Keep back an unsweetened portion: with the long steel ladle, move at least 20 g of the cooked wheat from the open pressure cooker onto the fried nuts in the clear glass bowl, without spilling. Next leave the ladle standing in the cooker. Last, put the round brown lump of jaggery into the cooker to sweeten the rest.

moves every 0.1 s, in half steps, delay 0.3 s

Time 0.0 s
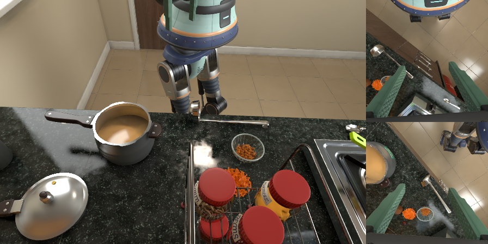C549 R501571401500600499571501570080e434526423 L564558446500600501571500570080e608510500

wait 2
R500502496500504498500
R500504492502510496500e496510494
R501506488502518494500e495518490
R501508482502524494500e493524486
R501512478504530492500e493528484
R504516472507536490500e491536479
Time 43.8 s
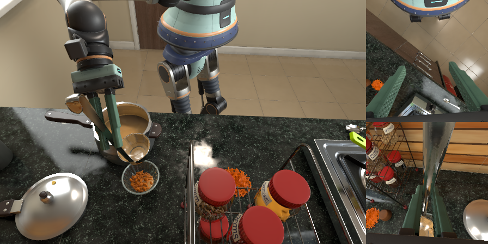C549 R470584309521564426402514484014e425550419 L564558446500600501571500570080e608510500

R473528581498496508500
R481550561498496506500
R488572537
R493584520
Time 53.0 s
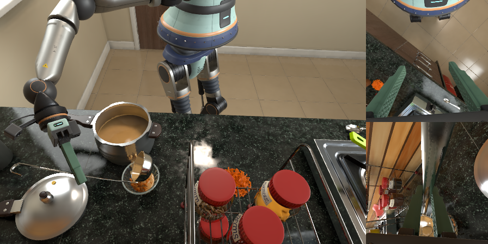C549 R447620303547552429453583529014e428564412 L564558446500600501571500570080e608510500

hold
hold
hold
hold
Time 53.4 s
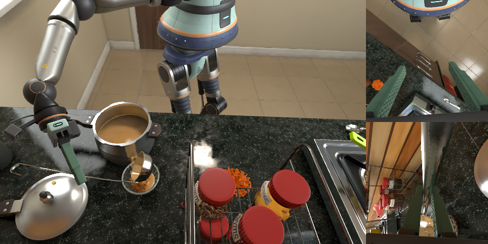C549 R447620303548551429453584529014e428565412 L564558446500600501571500570080e608510500

hold
hold
R506492500500498504500
R514484499499494512500
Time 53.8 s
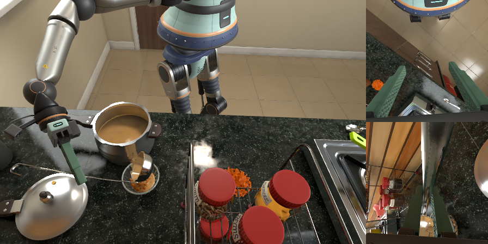C549 R447620303548551429453584529014e428565412 L564558446500600501571500570080e608510500

R526472495499490524500
R536462494496486534500
R544458493496484540500
R548454493494482542500
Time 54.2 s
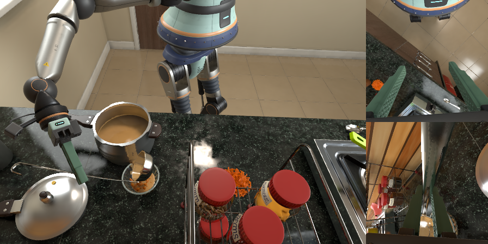C549 R449618302546554430446580527014e428562412 L564558446500600501571500570080e608510500

R548448493492480542500
R546440495490478541500
R544434496488476541500e509486490
R542432500486476541500e506490492
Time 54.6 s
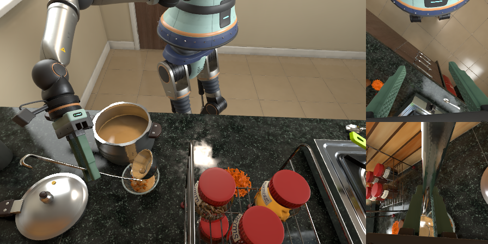C549 R459608301536565433421560515014e430554410 L564558446500600501571500570080e608510500

R541426510484476541500e502486500
R535430524484478537500
R520440543486482531500
R502460562491486524500
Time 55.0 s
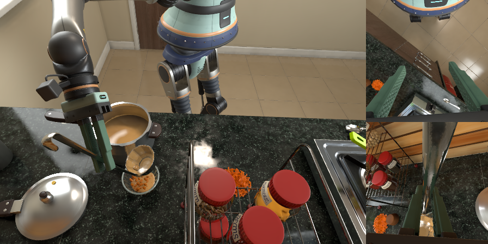C549 R468594300526569432405531496014e431550409 L564558446500600501571500570080e608510500

R485478581493490514500
R471492594496494508500
R464502598498496506500
R465510592500496504500e479482593
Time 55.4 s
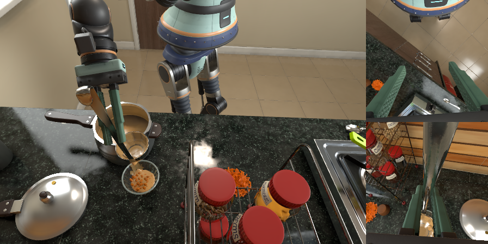C549 R471583311519567428402509482014e427541421 L564558446500600501571500570080e608510500

R472530575500498502500e484496575
R479552553500498502500e491500548
R488574529e495506518
R493588514e496514492
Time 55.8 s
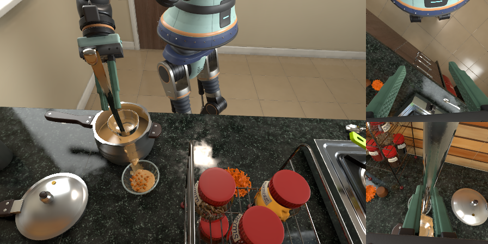C549 R464584331518566427402504479014e423536441 L564558446500600501571500570080e608510500

R498586504e493526480
R500574502
R500560502
R500550502
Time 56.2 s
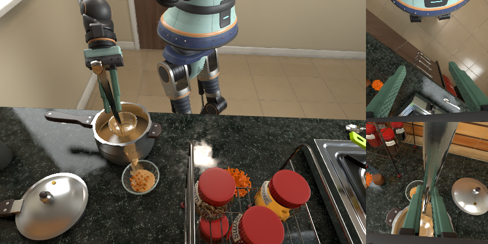C549 R462600337519566427403503478014e421539442 L564558446500600501571500570080e608510500

R500538500498502502500
R500528500496502500500
R500512498490500497500
R500500498482500497500
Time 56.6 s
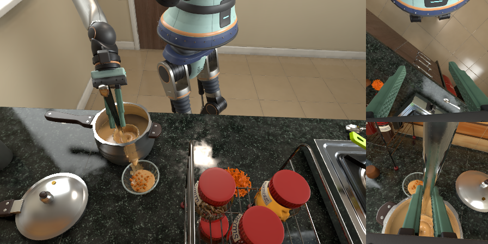C549 R462613337518565427403503478015e419548439 L564558446500600501571500570080e608510500

R498500498480500495500
R498500498480500495500
R500502500484500495500
R500502500490502497500
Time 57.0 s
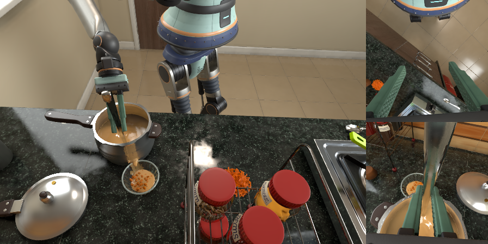C549 R462615337519557420402502478015e417558444 L564558446500600501571500570080e608510500

hold
R498504502500500500500
R498504502500500500500
hold
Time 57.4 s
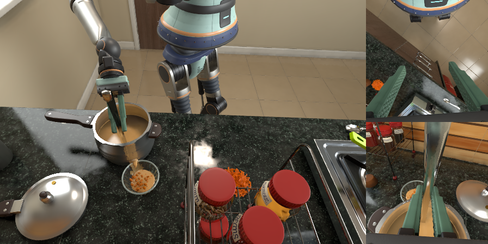C549 R462614336520548415402502478014e416567447 L564558446500600501571500570080e608510500

hold
hold
hold
hold
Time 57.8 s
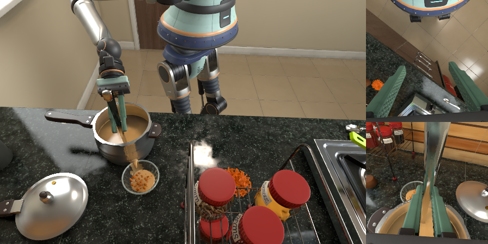C549 R462614336520547414403502478014e416567448 L564558446500600501571500570080e608510500

hold
hold
hold
hold
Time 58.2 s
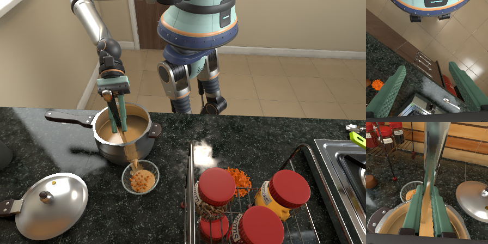C549 R462614336521547414403502478014e416567448 L564558446500600501571500570080e608510500

hold
hold
hold
hold
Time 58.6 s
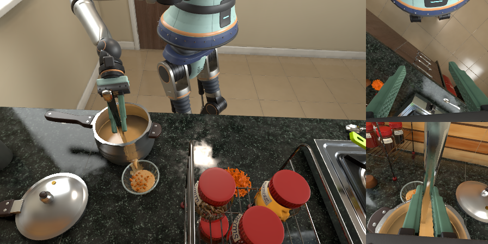C549 R462614336521547414403502478014e416567448 L564558446500600501571500570080e608510500

hold
hold
hold
hold
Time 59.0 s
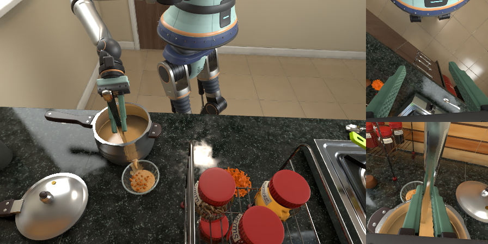C549 R462614336521547414403502478014e416567448 L564558446500600501571500570080e608510500

hold
hold
hold
hold
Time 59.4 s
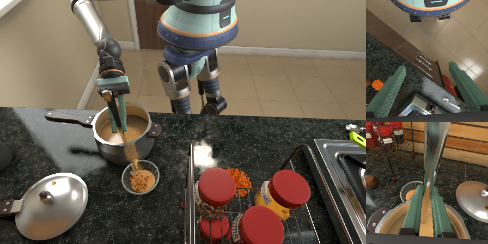C549 R462614336521547414403502478014e416567448 L564558446500600501571500570080e608510500

hold
hold
hold
hold
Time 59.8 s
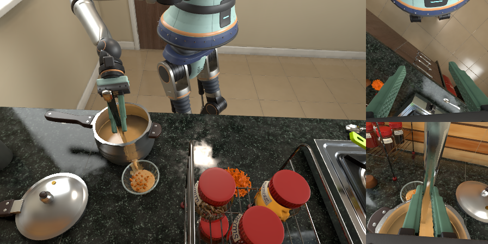C549 R462614336521547414403502478014e416567448 L564558446500600501571500570080e608510500

hold
hold
hold
hold
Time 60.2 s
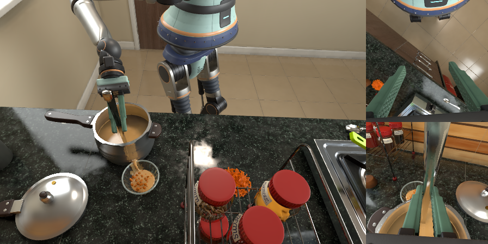C549 R462614336521547414403502478014e416567448 L564558446500600501571500570080e608510500

hold
hold
hold
hold
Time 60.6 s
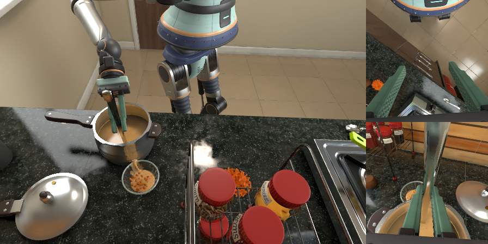C549 R462614336521547414403502478014e416567448 L564558446500600501571500570080e608510500

hold
hold
hold
hold
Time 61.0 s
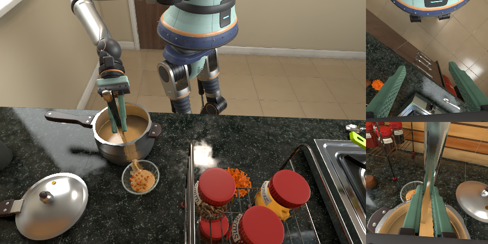C549 R462614336521547414403502478014e416567448 L564558446500600501571500570080e608510500

hold
hold
hold
hold
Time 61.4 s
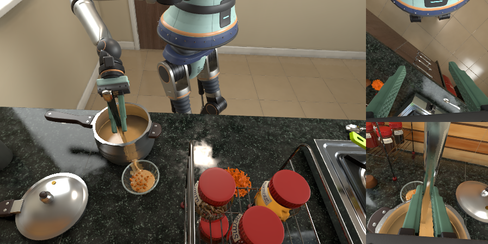C549 R462614336521547414403502478014e416567448 L564558446500600501571500570080e608510500

hold
hold
hold
hold
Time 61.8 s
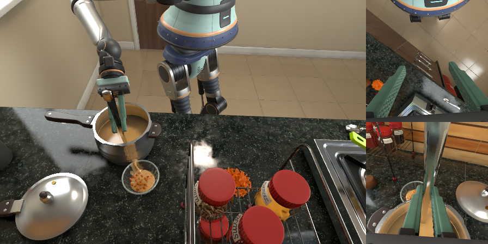C549 R462614336521547414403502478014e416567448 L564558446500600501571500570080e608510500

hold
hold
hold
hold
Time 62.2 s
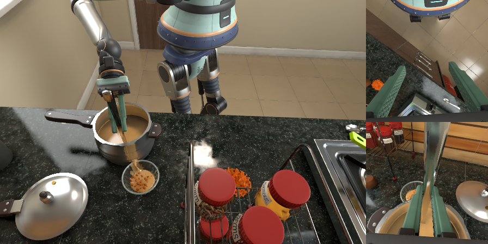C549 R462614336521547414403502478014e416567448 L564558446500600501571500570080e608510500

hold
hold
hold
hold
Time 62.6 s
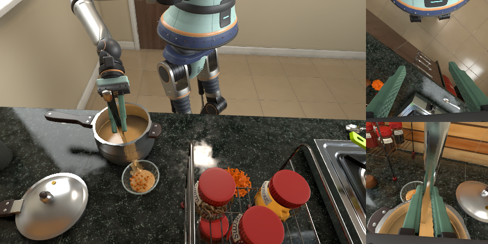C549 R462614336521547414403502478014e416567448 L564558446500600501571500570080e608510500

hold
hold
hold
hold
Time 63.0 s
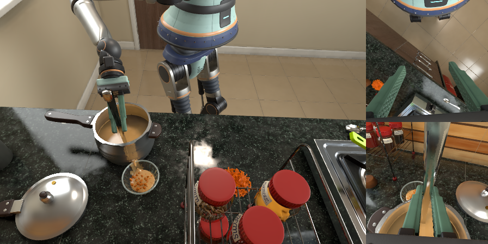C549 R462614336521547414403502478014e416567448 L564558446500600501571500570080e608510500

hold
hold
hold
hold
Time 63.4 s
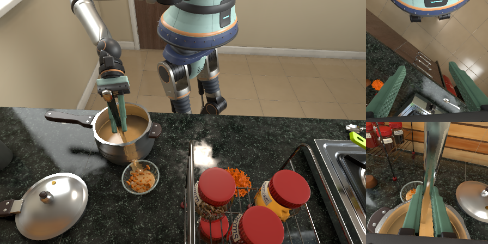C549 R462614336521547414403502478014e416567448 L564558446500600501571500570080e608510500

hold
hold
hold
hold
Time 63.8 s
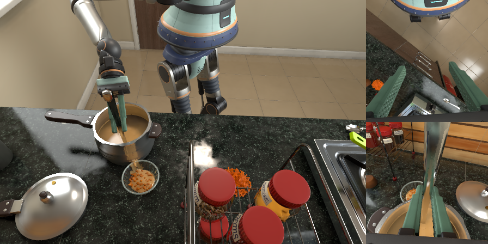C549 R462614336521547414403502478014e416567448 L564558446500600501571500570080e608510500

hold
hold
hold
hold
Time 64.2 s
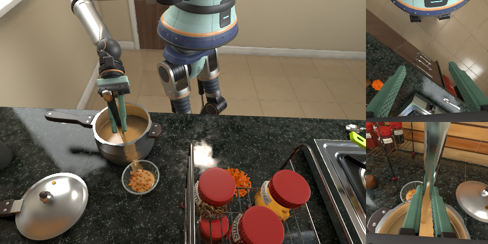C549 R462614336521547414403502478014e416567448 L564558446500600501571500570080e608510500

hold
hold
hold
hold
